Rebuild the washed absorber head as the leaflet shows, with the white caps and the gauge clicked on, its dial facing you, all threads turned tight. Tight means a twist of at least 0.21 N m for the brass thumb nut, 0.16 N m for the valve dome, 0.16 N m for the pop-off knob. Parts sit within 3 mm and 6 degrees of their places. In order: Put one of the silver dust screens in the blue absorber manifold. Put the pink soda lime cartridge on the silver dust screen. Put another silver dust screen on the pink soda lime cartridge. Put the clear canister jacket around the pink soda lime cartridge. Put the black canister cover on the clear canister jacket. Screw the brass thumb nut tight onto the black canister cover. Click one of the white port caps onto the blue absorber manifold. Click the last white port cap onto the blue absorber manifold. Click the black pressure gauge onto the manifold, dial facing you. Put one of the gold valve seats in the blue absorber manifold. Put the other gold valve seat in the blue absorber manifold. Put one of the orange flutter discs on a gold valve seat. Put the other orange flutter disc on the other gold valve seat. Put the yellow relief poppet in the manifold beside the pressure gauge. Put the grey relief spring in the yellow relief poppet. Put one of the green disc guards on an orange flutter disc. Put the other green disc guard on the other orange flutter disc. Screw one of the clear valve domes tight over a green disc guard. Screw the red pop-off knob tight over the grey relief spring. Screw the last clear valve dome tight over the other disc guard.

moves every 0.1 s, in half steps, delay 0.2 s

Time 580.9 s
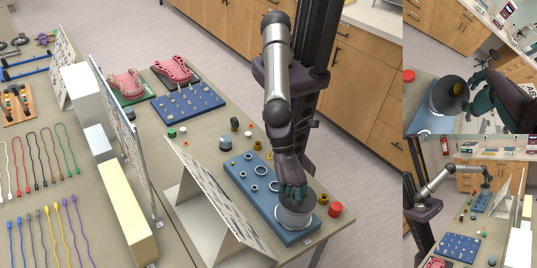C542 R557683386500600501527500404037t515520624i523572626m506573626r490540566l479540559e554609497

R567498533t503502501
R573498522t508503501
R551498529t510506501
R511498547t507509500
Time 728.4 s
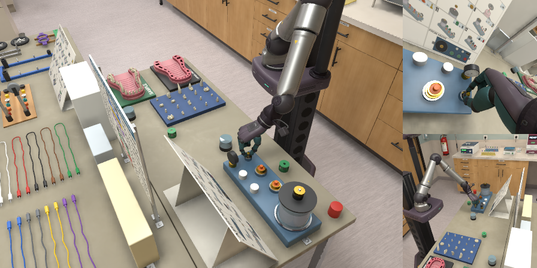C542 R531711456500600500401500484004t515533624i516558625m507545563r490543556l478542551e585590512

R499496502t500503499i500497499
Rt500499500i500501500
R501494503t500497500i500503500
R501476503t500495500i500505500e487484516
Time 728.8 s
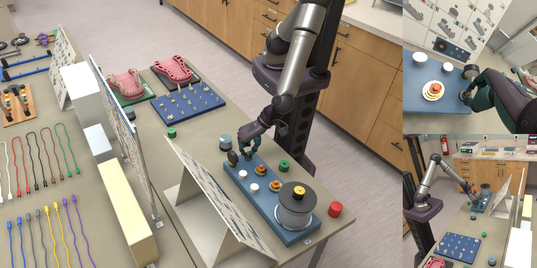C542 R531711456500600500401500484006t515531624i516559625m507545563r490543556l478542551e585590512

R506454500t500493500i499509500m500498503r500499502l501498504
R532440495t500496500i499507500m500499503r500498506l500499503
R566442491500498500500m500499507r501498506l501498506
R605460485m500499507r500500502l500499503
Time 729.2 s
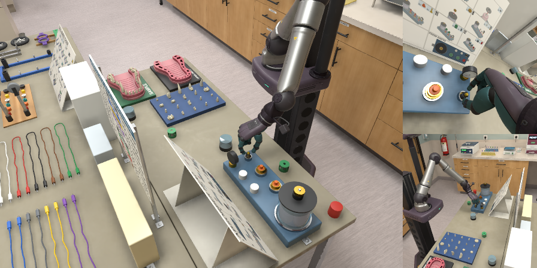C542 R533704455500600500401500484015t515525624i515568625m507544566r490541560l478541554e583587516

R621478483500496500500m499500506r500500502l500500503
R595492488r500500502l500500502
R554498493m500501502
Rr500500502l501500501
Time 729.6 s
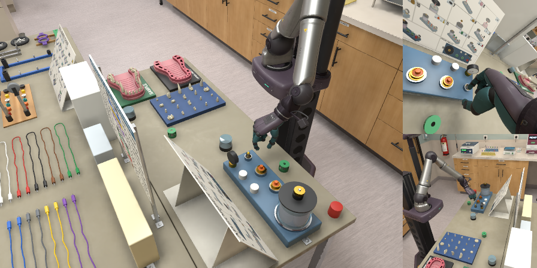C542 R550700453500600500402500482016t515525624i515569625m506543573r490540563l478540558e589584520

Rr500500502l501500501
hold
hold
Rt500499501i500502501m500500502
Rt500491502i500511502m499501511
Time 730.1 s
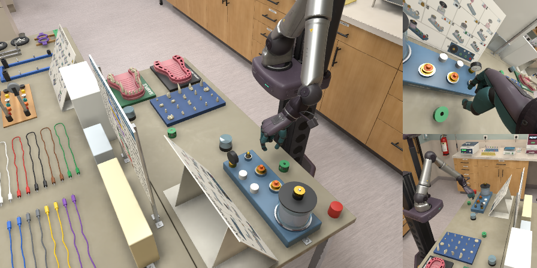C542 R551700452500600500402500482017t515525624i515569625m507544574r490540566l479539559e590584520

Rt500478502i501523502m498513534
Rt500469499i504529499m498538546
R501498503t500473497i508523497m499556536
Ri507513497m502543515
Rm502527501
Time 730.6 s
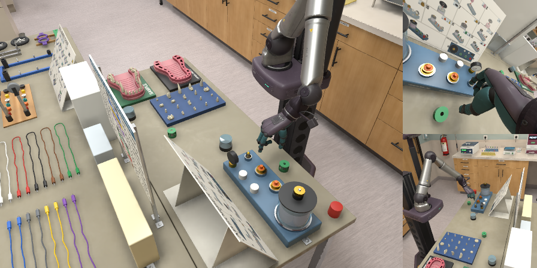C542 R551700452500600500402500482069t515499626i518597627m504568619r490540566l479539559e590584520

hold
hold
R502486501t500511501i500488501m500488500
R506472500
